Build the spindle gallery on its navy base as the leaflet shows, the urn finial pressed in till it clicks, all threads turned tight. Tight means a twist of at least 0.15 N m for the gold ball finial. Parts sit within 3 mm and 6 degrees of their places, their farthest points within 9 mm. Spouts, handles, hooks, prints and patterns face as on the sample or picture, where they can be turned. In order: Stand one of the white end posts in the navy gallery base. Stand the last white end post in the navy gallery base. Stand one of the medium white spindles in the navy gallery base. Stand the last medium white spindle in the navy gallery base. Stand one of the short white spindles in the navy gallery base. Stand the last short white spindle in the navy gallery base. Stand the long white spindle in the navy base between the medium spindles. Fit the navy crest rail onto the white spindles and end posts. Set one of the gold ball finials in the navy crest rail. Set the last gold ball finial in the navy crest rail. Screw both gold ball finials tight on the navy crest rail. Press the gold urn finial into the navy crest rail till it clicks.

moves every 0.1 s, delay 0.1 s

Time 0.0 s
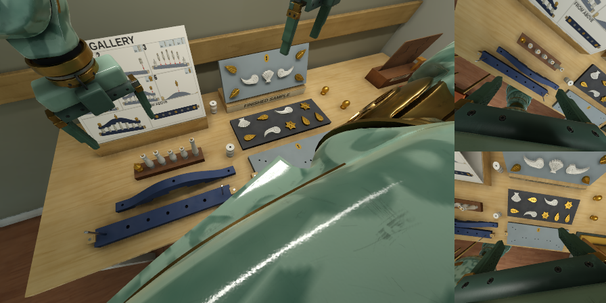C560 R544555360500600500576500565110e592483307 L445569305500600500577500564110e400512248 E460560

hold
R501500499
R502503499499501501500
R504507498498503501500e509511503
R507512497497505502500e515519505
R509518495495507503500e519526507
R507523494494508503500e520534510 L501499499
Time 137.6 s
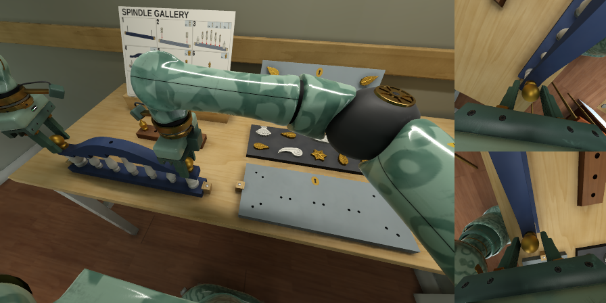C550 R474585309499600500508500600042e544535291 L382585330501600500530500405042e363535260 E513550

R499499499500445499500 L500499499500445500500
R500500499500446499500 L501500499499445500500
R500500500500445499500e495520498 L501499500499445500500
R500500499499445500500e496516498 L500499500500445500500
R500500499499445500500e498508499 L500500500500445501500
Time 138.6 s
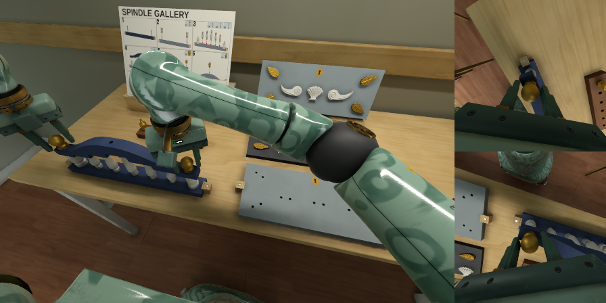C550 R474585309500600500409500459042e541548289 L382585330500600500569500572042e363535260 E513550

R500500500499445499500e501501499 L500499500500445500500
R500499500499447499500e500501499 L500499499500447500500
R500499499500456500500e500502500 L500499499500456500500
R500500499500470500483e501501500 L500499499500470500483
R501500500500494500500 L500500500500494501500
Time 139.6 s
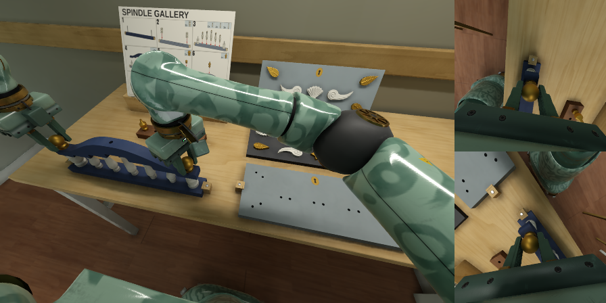C550 R474585309500600500434500425030e543543290 L382585330500600500536500593030e363535260 E513550

R501500500500550500500 L500500500500553500500
R501500500501550500500 L500500500500553500500
R501500500501551500500 L500500501500553499500
R501500500500551500500 L500500501500553499500
R501500500500550500500 L500500501501553499500
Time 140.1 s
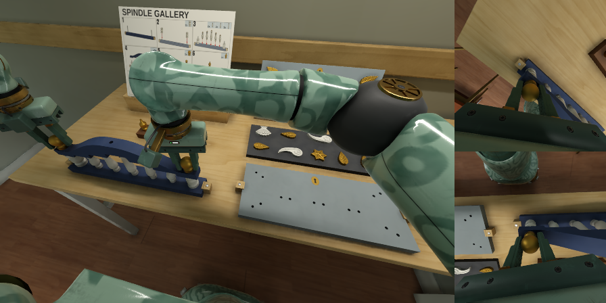C550 R474585309500600500401500511030e544533291 L382585330500600499598500520030e363535260 E513550

R501500500500550500500 L500500500501553499500
R501500500501550500500 L500500500500553500500
R501500500501550500500 L500500500500553500500
R501500500501551500500e499490497 L500500500500553500500e500504501
R501500500501551500500e496481495 L501500500500553500500
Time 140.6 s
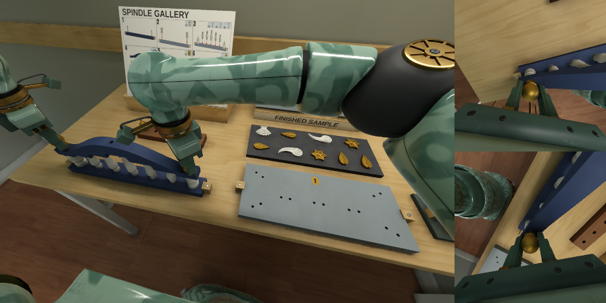C550 R474586309500600500451500587030e543523289 L382585330500600500570500428030e363535260 E513550

R501500500501550500500 L501500500500553500500
R501500500501550500500e497487496 L501500500500553500500
R501500500501550500500e500497499 L501500500500553499500
R501500500501550500500e499497499 L501500500500553499500
R501500501501551500500e499497499 L500500500500553500500
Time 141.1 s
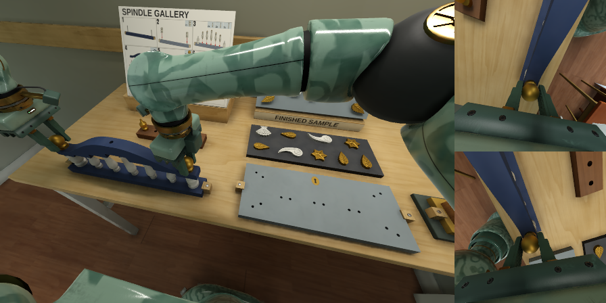C550 R474586309499600499543501590030e542516287 L383585330501600500478500403030e363536260 E513550

R501500501501551500500e500500500 L500500500500553500500
R501500501501550499500e501502500 L501500500500553500500
R501500501501550499500e500499499 L501500500500553500500
R501500501501550500500e499497499 L501500500500553500500
R501500501501551500500e499500500 L500500500500553500500
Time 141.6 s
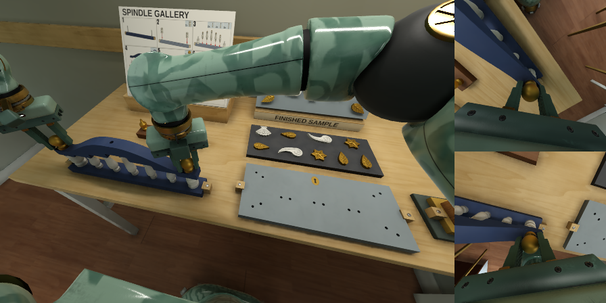C550 R474586309500600500598500518030e542516287 L383585330500600500406500466030e363536260 E513550

R501500500501552500500e501503501 L501500500501554499500
R501500499500550500500 L501500500500552499500
R501500499500540500500e499493497 L500500500500543500500
R501500500500530500500 L500500500500532500500
R501499500500517500500 L500500499500517500500
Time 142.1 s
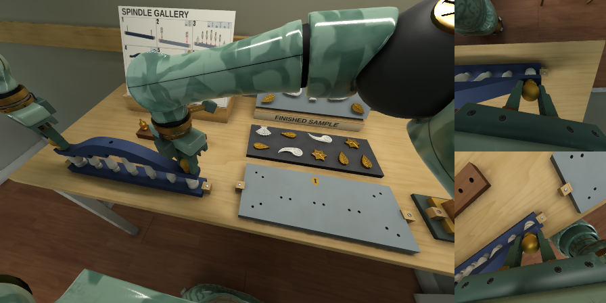C550 R474586309500600500579500439031e541514286 L383585330500600500414500550030e363536260 E513550

L500500499500506500500
hold
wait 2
L500501500500501500517
hold
hold
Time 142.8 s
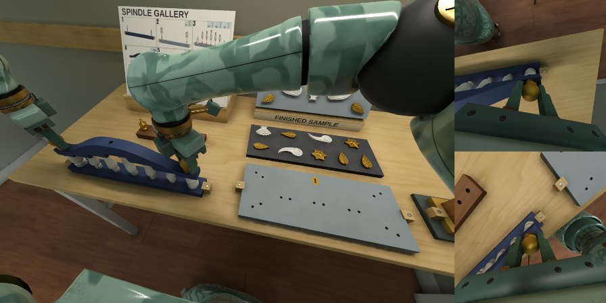C550 R474586309500600500573500432030e540513286 L383585330500600500419500558038e363536260 E513550

hold
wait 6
L500499499
L500492499
L500483500
L503479502
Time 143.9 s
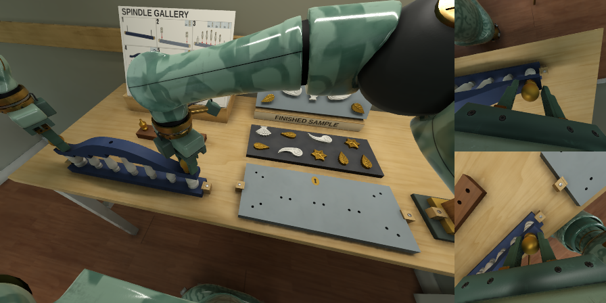C550 R474586309500600500573500431030e540513286 L382584330500600500419500559046e363536260 E513550

L506479506500498500500
L514487514500494500500
L521495522500489500488
L526502526500484501500
L527507527500482501500
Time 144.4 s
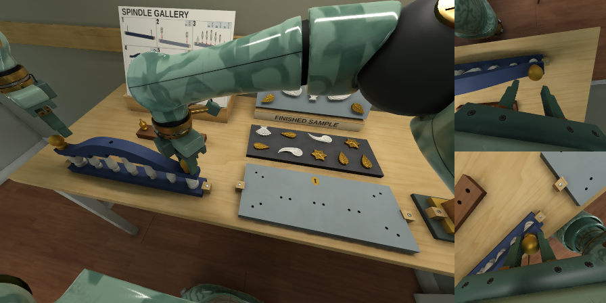C550 R474586309500600500573500431030e540513286 L388576336501600500414501551034e365536268 E513550

L527510527500482500500
L527510528501482500500e516501529
L527511527501482500500
L526511527501482500500
L526513527501482500500
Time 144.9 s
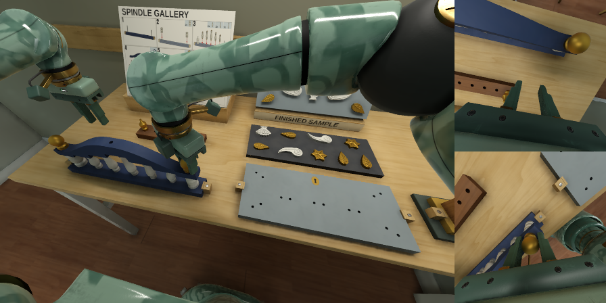C550 R474586309500600500573500431030e540513286 L403582351500600499402501519034e374538285 E513550

L526513527501482500500
L526512526501482500500
R500499499500501500500 L525511525501482501500
R500499499501509500500 L520510521501486501500
R500499499501517500500 L514507515501490500500
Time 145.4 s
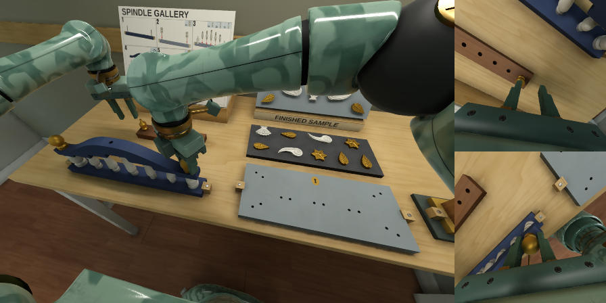C550 R474586309500600500573500431030e540513286 L418589365500600500401500485034e387540300 E513550

R500499499500513500500 L507503507
L502500502
L500499500500500500500
hold
hold
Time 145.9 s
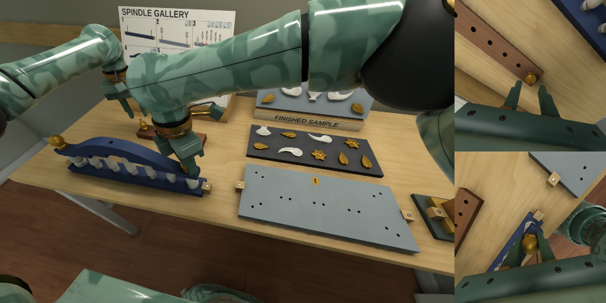C550 R474586309500600500561500421029e540511285 L421591370500600500403500476034e392541303 E513550

R500500499500510500500
R500500499500518500500
R500499499500514500500
hold
hold
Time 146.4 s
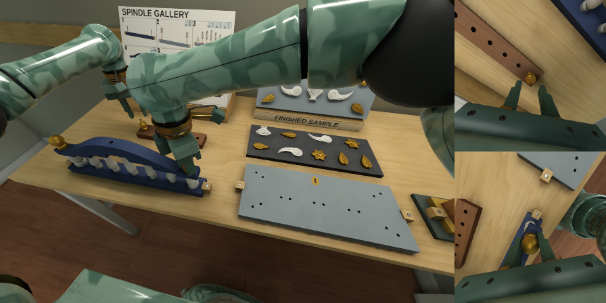C550 R474586309500600500547500412030e539510284 L421591370500600500403500476034e392541303 E513550

L500506497
L501512495501500500500
R501501500 L501514496
L501512498
R501502500 L500507499
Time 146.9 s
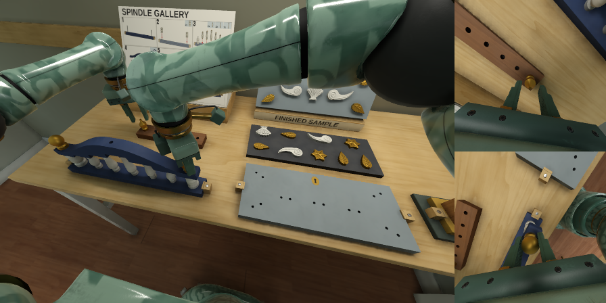C550 R474586309500600500547500412030e539510284 L422595368500600501403500476034e391543302 E513550

hold
hold
R501502500501501500516 L500500500500500500466
hold
R501501500
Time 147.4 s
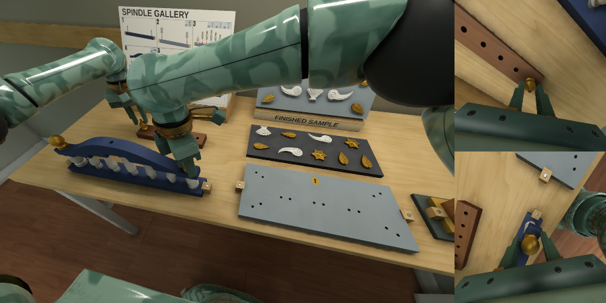C550 R474586309500600500546500411046e539510284 L422597368500600501403500476011e391544302 E513550

hold
R500498500 L500499500
R500490499 L500492500
R501481499 L501483498
R505476498500499500500 L502472489500499500500
R511477496499497500508 L503465480500497500500
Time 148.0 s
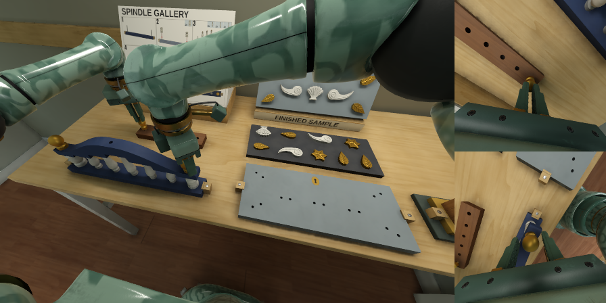C550 R474582309500600500546500411046e540507283 L422593368500600501403500476008e390542302 E513550

R526481492500492500500 L504463471499496500500e484480486
R541486488500487500500 L506464464499495500500
R551492486499483500500 L507465460499494500500
R554497485499482500500 L507466459499494500500
R555500485499481499500 L507468458499494500500
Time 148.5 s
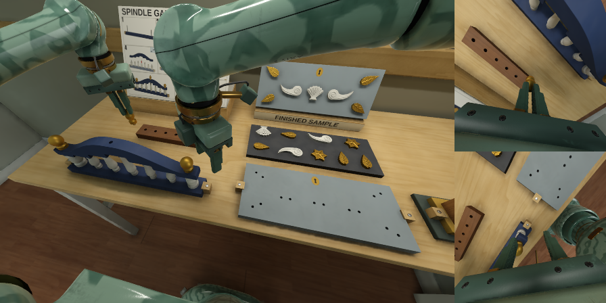C550 R491573305500600501561501421054e558501282 L424574353500600502405500468008e382533294 E513550

R555501485499481499500 L507469457498494500500
R552502486499482499500 L507470456498494500500
R548503487499483499500 L507472456499494500500
R537503489499487499500 L506477459499495500500
R525502492500491499500 L505483465499496500500
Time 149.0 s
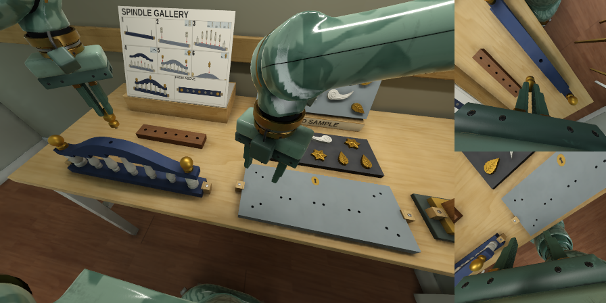C550 R519574298500600500584501446054e587503276 L427558330500600501409500458008e375526284 E513550

R513501496500495500500 L504492475499497500500
L503500485499498500500
L501502493
hold
hold
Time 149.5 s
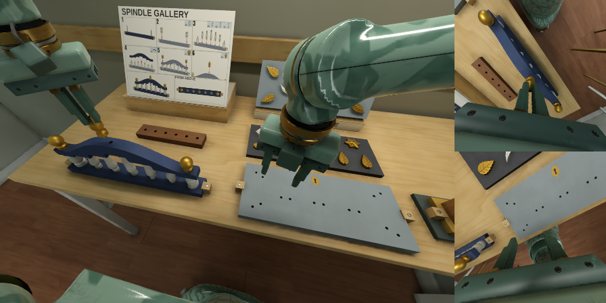C550 R526575296499600500588501453054e594505274 L429554318500600501411500454008e372525280 E513550

hold
L500506501
L499512503
L499512502
L500510501
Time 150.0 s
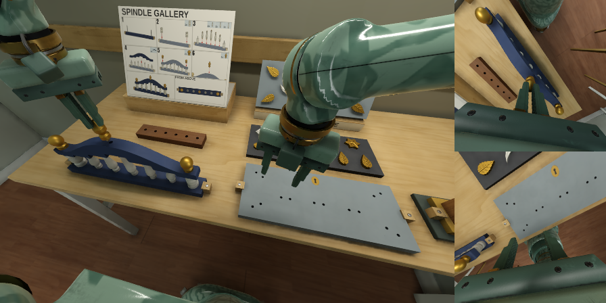C550 R526575296500600500588500453054e594504274 L429558319500600500411500454008e372526280 E513550

L500508500
L500507499
L500506499
L500506499
L500508499
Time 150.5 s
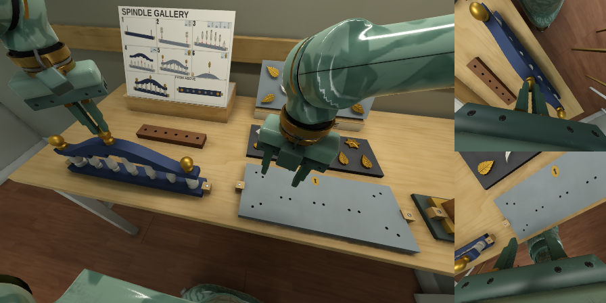C550 R526575296500600500588500453054e594504274 L429562319500600501411500454008e372528280 E513550

L500510499
L500510499
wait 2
L500506499
L500503499
L500500499
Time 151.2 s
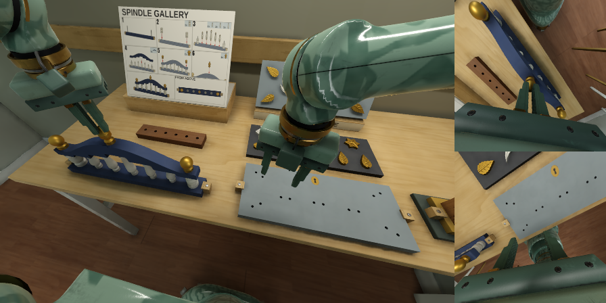C550 R526575296500600500588500453054e594505274 L429562319499600501411500454008e371528280 E513550

L500498499
hold
hold
L501498499500500500526
hold
hold
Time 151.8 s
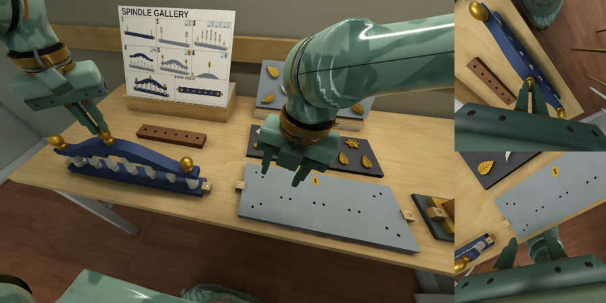C550 R526574296500600500588500453054e594504274 L429562319500600501411500454008e372528280 E513550

hold
L499498500
L499491500
L500483500
L500478501e503488501
